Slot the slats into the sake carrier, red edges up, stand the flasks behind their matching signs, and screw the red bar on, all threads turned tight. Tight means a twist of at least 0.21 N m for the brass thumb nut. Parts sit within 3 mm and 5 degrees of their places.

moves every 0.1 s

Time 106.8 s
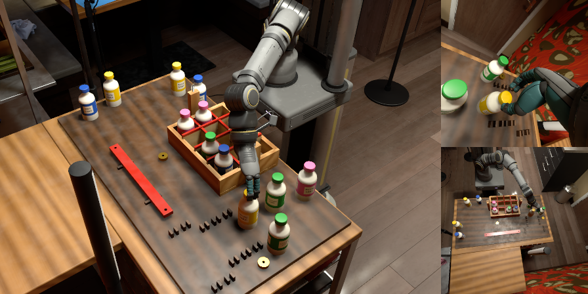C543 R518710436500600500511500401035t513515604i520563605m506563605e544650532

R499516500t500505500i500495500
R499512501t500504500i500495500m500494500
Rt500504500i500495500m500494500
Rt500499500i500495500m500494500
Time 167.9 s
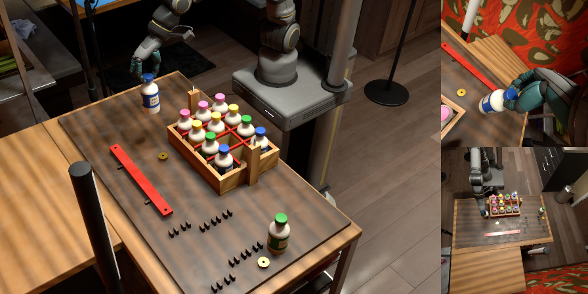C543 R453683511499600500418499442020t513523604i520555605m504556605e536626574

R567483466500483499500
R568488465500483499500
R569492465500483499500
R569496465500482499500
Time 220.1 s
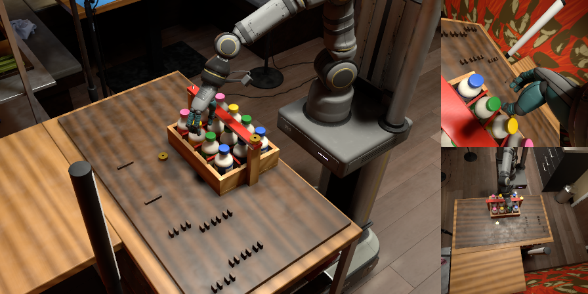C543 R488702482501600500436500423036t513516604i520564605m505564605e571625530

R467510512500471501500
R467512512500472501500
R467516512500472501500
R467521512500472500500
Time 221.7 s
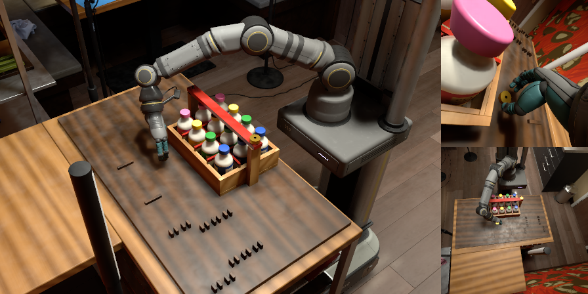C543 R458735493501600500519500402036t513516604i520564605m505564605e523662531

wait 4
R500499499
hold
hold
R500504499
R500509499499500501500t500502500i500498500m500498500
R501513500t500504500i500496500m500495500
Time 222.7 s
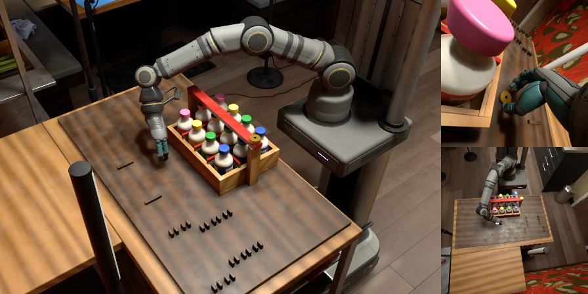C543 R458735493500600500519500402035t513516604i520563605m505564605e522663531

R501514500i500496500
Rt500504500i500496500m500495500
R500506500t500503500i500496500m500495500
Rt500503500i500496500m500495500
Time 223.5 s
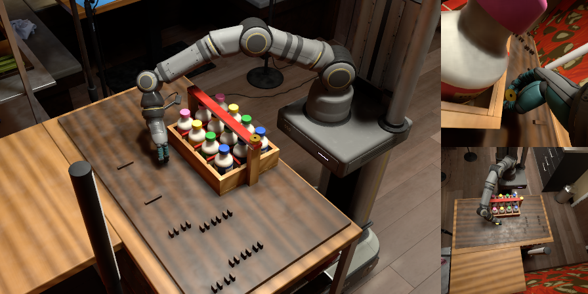C543 R458739493500600499519500402023t513520604i520555605m505556605e522664531

Rt501515496i499495498m500493497
Rt501511497i499496499m500495498
Rt501511498i499495499m500495499
R500498500
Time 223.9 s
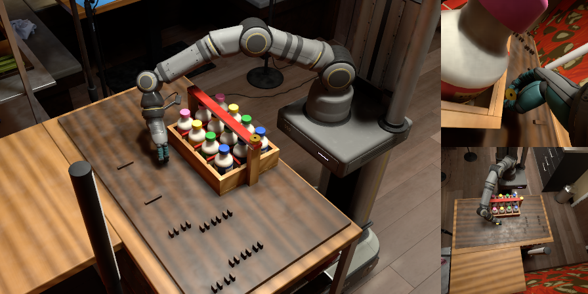C543 R458739493500600500519500402020t513522604i520556605m506555605e522664531

R500492500m499494498
R500483500t500511497i500494499
R502467503
R504453507
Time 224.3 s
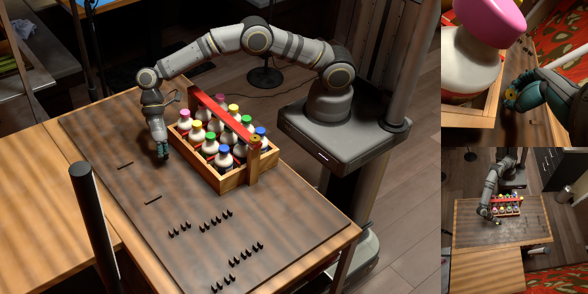C543 R458737493500600500519500402020t513523604i520556605m505554605e523662531

R509442515i499494498
R514437523500501499500t501511497
R518436530500502499500t501513497i499493498m500493498
R522438535500503499500t502515496m500493497
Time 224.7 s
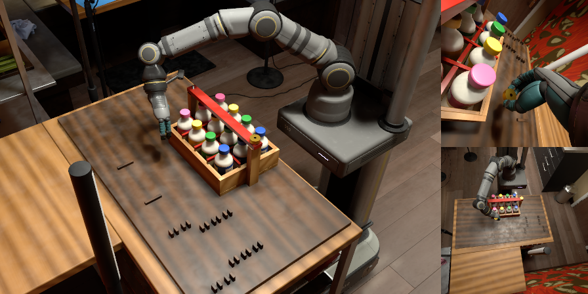C543 R462718498500600499519500402020t513522604i520555605m505554605e529652534

R526444541i499492498
R529451546500503500500t502516495i498491498m500492497
R532458551500504500500t501516495
R534464554501504499500
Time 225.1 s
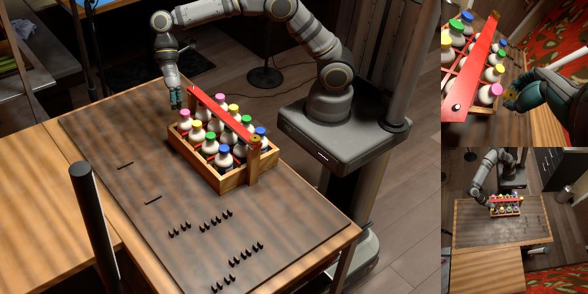C543 R470702511499600499515499401019t513523604i520555605m505554605e539640539

R532471550501504499500
R527479543
R519492530500502499500
R511503519
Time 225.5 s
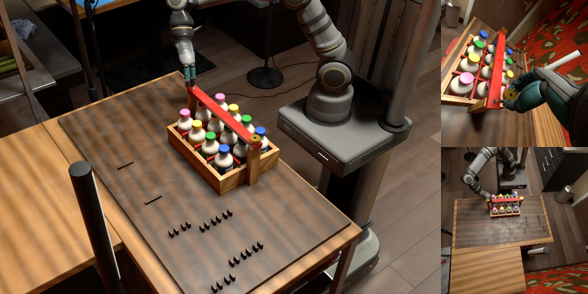C543 R478694525500600500512500401019t513523604i520555606m505554605e548634542

R505508509
hold
hold
hold
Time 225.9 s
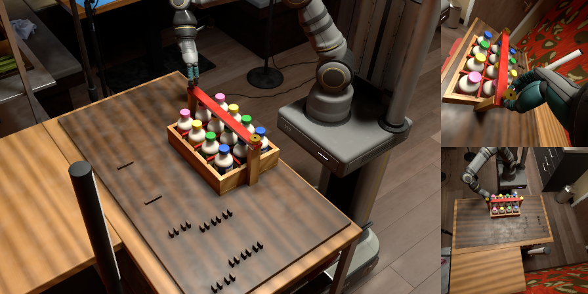C543 R480696528500600500511500401019t513523604i520555606m505554605e549634542

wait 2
R499501499
R499502500
R499503500
R499504500
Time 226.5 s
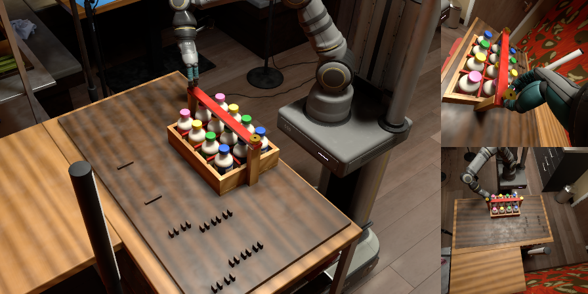C543 R480697528500600500511500401019t513523604i520555606m505554605e549634542

R500504500
R500504500
R500504500
R500504500
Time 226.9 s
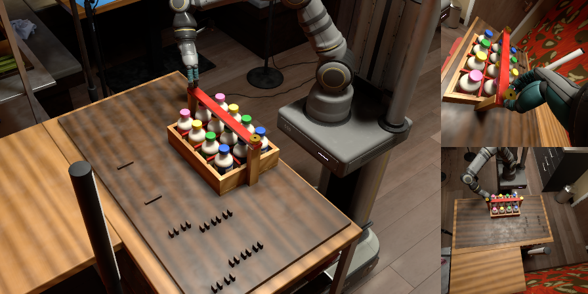C543 R480698528500600500511500401019t513523604i520555606m505554605e548634543

R500504499
R500504499
hold
hold
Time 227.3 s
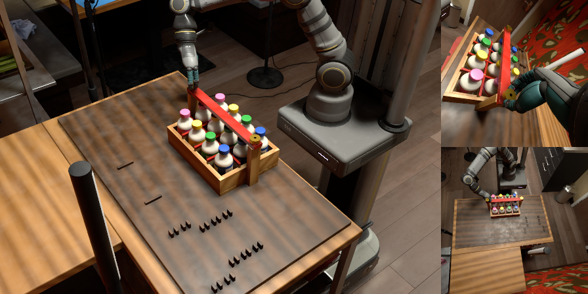C543 R479700528500600500511500401019t513522604i520555606m505554605e548634543

hold
Rt500512497i499493498m500495498
R501499498t500504499i500498499m500498499
Rt500499500i500501500m500501500
Rt500499500i500502500m500501500
R501499495t500499500i500502500m500502500
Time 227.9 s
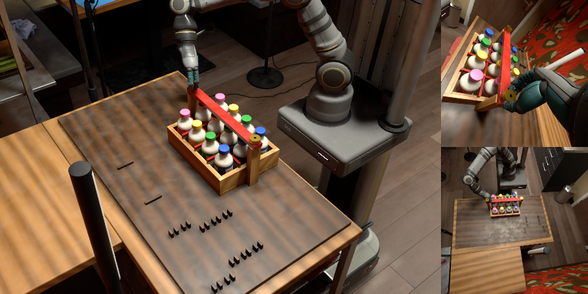C543 R480700527500600500511500401023t512519605i520556605m505554605e548634543

R502499492t500499500i500503500m500503500
R508500489t501496500i500506500m500507500
R515500486t501494499i500509500m500510500
R516500481t502496499i500507500
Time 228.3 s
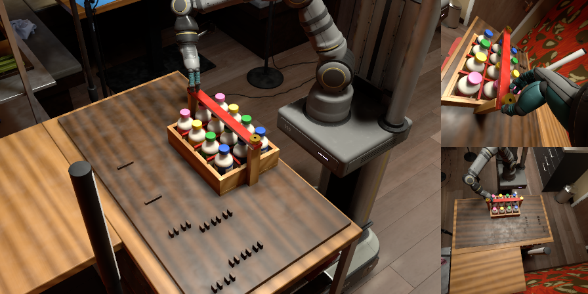C543 R481700526500600500511500401035t511513605i520560605m505559605e550633542

R511500476
R500500475i500501500
R488500478t501507500
R479500487t498509500
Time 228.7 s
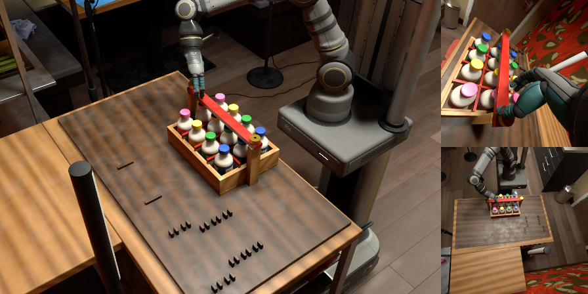C543 R484700520500600500511500401048t517505604i520566605m505566605e552632540

R474500498500500501500t494509500
R477501511t490506500
R485502521t490500500
R498502525t491496501
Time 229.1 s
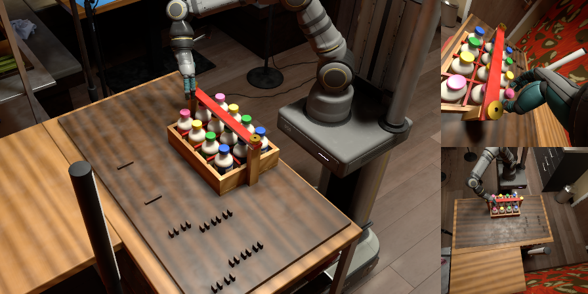C543 R477699519500600500511500401032t514521603i520566605m505566605e547635540

R510501524t494492501
R520501514t498489501
R524501503t502489501
R522500490t506492501
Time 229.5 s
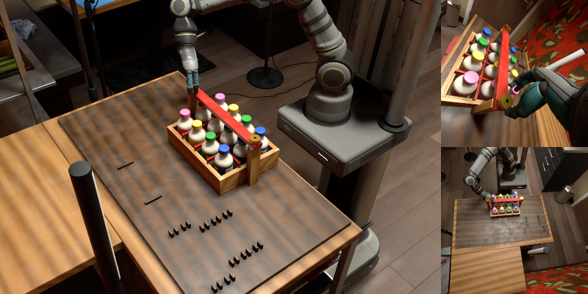C543 R481700524499600500511500401043t502510603i520566605m505566605e550633541

R514500480t510498501
R501500476t511504501
R489500477t509510501
R480500486t503513501
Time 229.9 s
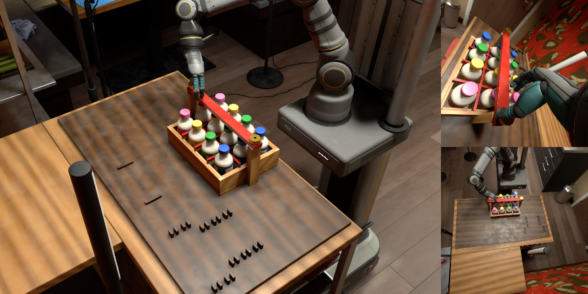C543 R484700519500600500511500401052t519501604i520566605m505566605e552632540

R475500497t497514500
R477501510t494512500
R483501519t488507500
R496502525t488498501
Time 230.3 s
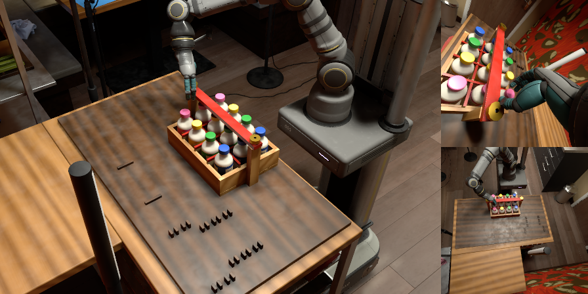C543 R478699519500600500511500401029t522524603i520566605m505566605e547635540

R509502524t488492501
R519502517t488485502
R523501507t493478503
R521501496t498473504
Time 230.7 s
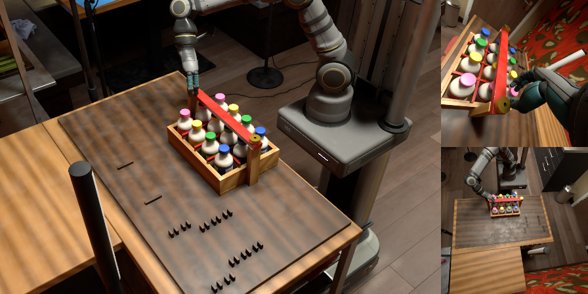C543 R481700522499600499512500401021t502532600i520566605m505566605e550633541

R514501488t505469504
R503501485t511468504
R491502486t514468502
R480502494t515471500
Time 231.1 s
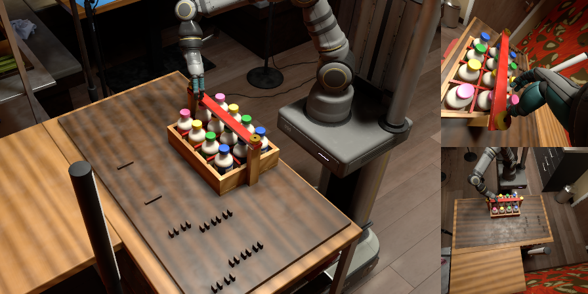C543 R484699518499600500512500401035t503518603i520566605m505566605e552632540

R476503504t513476499
R479504517t509479498
R486504527t505480498
R498504531t499479498
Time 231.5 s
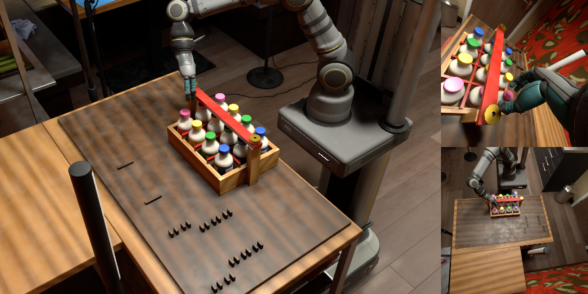C543 R478699517500600500512500401036t521517604i520566605m505566605e547634540

R508504531t496474498
R517504523t494467498
R522504514t498462499
R520504502t501460500
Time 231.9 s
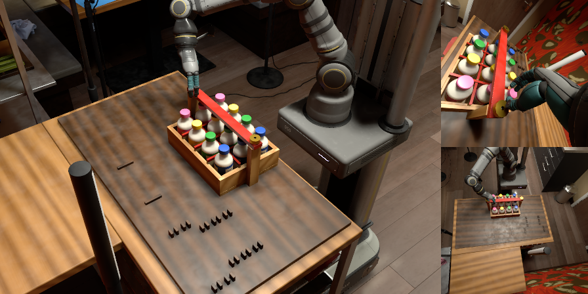C543 R480699521499600499512499401023t513530601i520566605m505566605e550633541

R513504493t502462500
R499505488t503465499
R487503483t501484497
R479500489t498509501
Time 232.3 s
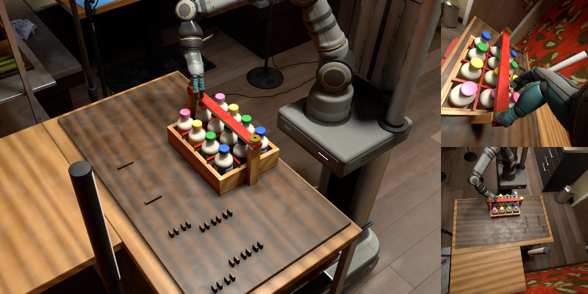C543 R483700519500600500511500401060t518493601i520566605m505566605e552632540

R476500499t495517503
R479499510t493522503
R484500516t485523502
R495501518t480524500
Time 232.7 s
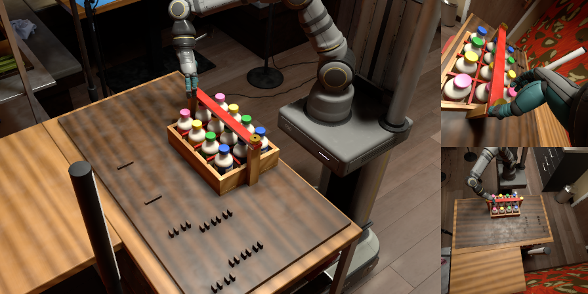C543 R478700521500600500510500400055t528498603i520566605m505566605e548634541

R507501515t482523500
R519501508t489520498
R524500499t495514498
R521500488t501512499
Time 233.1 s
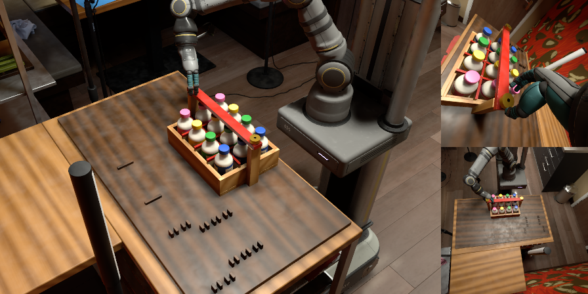C543 R480700525499600500511500401040t501513603i520566605m505566605e550633542

R514499478
R504499474t511514500
R494499474t515519500
R486499481t518524501
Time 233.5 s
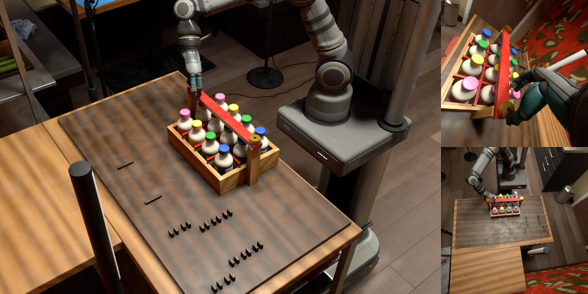C543 R481700521499600500511500401050t494503601i520566605m505566605e551632540

R483500491t522526501
R484500510t519515500
R488501522t506495501
R499500527t499488502
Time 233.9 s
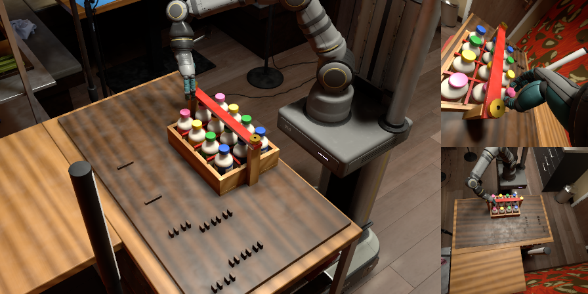C543 R477700519500600500511500401025t516528602i520566605m505566605e547635541

R509500529t496484502
R511501525t499481502
R510501518t504480502
R506500507t507487501
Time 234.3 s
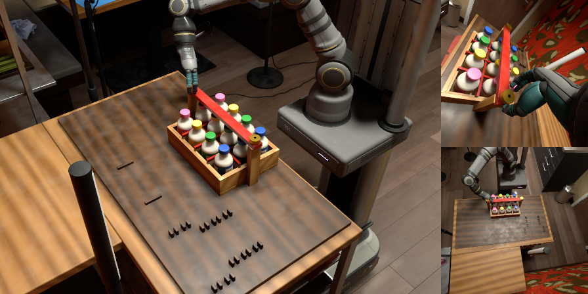C543 R479700527500600500511500401041t511512604i520566605m505566605e548634543

Rt502498500
Rt500504500
Rt500506500
hold
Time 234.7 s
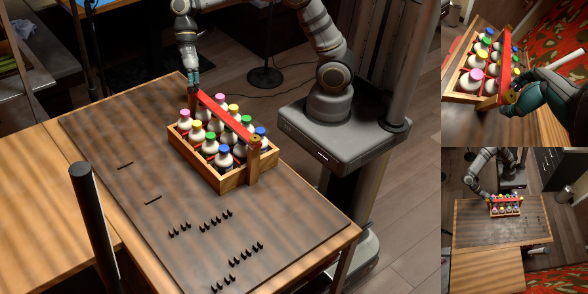C543 R480700527500600500511500401043t513510605i520566605m505566605e549634543

R500498496t500502500
R502497492
R509497489
R515499487
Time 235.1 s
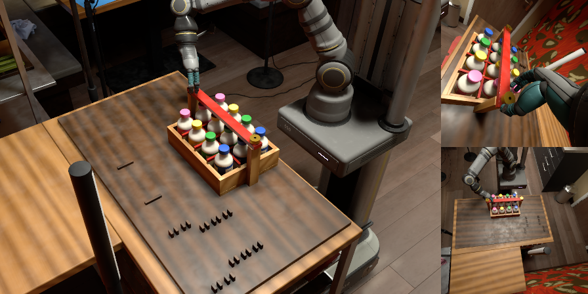C543 R480700526500600500511500401041t513512605i520566605m505566605e549633542

R516499482
R511500477t500504500
R499500475
R488500478t499508500
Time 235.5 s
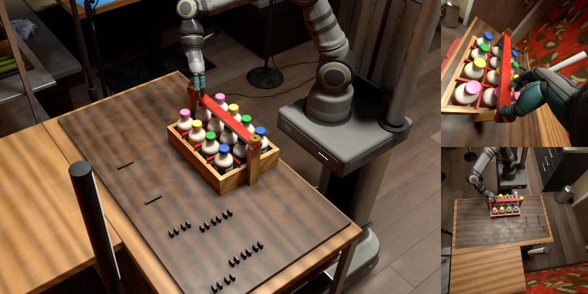C543 R484700521500600500511500401045t515508605i520566605m505566605e553631540

R479500487t497509499
R474500498t493508499
R477501511t492503499
R486501521t493498500
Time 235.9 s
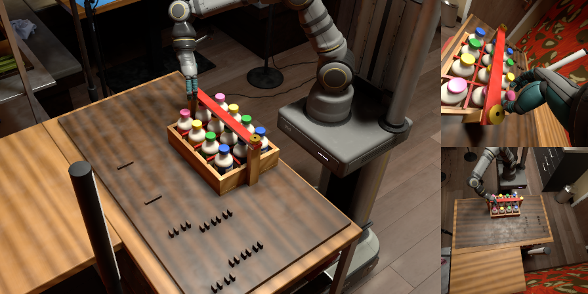C543 R478700518500600500511500401033t514520604i520566605m505566605e548634540

R499501524t495496500
R511500522t498494501
R520500513t501492501
R524500502t504492501
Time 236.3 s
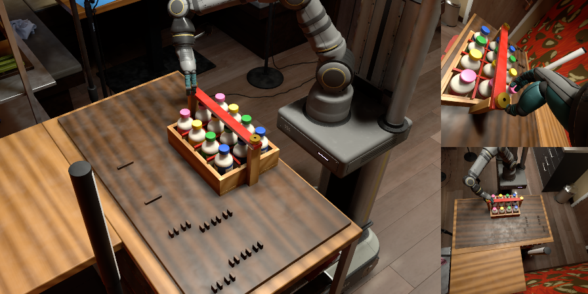C543 R479700524499600500511500401038t504516604i520566605m505566605e549634542

R521500489t508495501
R514500479t511500501
R501500475t510505501
R490500477t506510500
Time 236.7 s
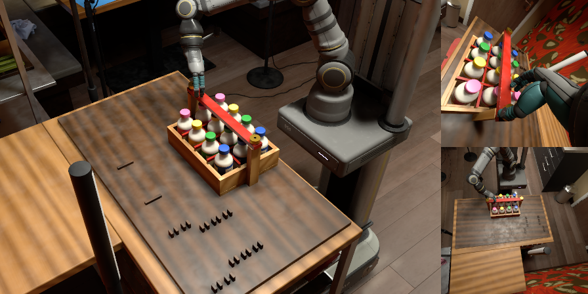C543 R484700521500600500511500401050t515503604i520566605m505566605e553631540

R480500486t501512500
R475500497t497512500
R477500510t494508500
R485501520t493502500
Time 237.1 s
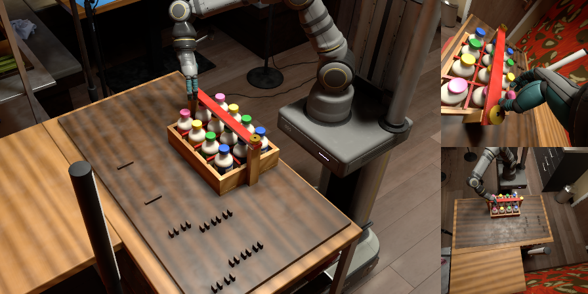C543 R479700518500600500511500401033t522520604i520566605m505566605e548634540

R498501524t491496500
R510501523t490491501
R519501516t492484502
R524501506t498480503
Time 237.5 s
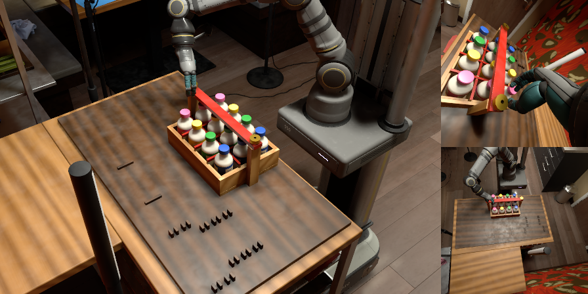C543 R479700523499600500511500401024t505530601i520566605m505566605e549634542

R522501494t502476503
R516501486t511475504
R505502482t517478504
R494503482t525485504
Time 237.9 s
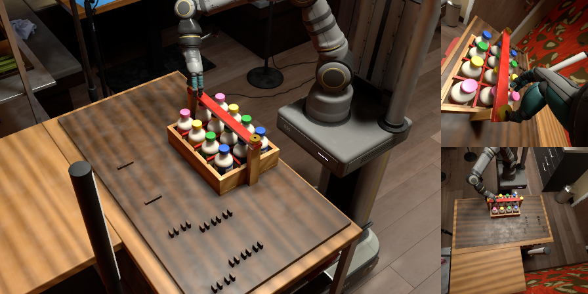C543 R483699520499600500512500401048t493505601i520566605m505566605e553631540

R484503489t527496503
R480504498t526503503
R483505509t526509501
R490505518t521512500
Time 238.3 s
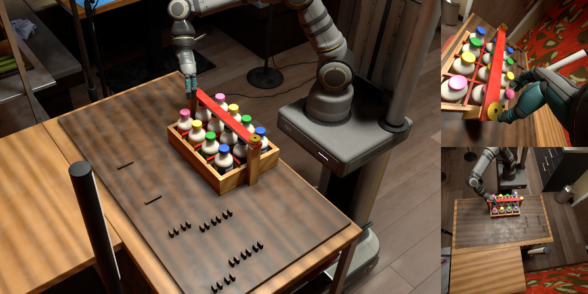C543 R478699518499600501512501401054t512499604i520566605m505566605e548634540

R501506522t516513500
R512506521t511513499
R521506512t509510499
R524507501t504508500
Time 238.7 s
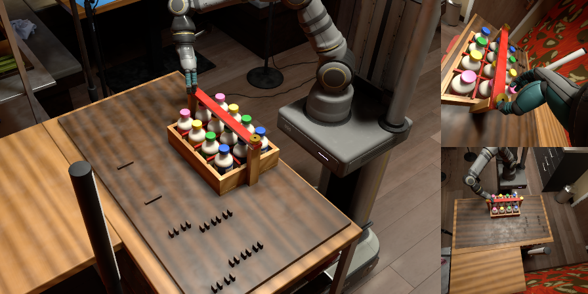C543 R479698524499600501511501401039t523514603i520566605m505566605e549634542

R520507488t501504501
R512502479t496501501
R499499477t490497501
R489500480t489496500
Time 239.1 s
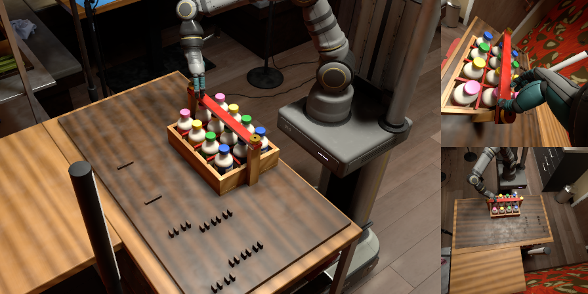C543 R484700521500600500511500401036t523517604i520566605m505566605e553631540

R479500489
R476500500t494498500
R479500512t493497500
R486501522t493495501
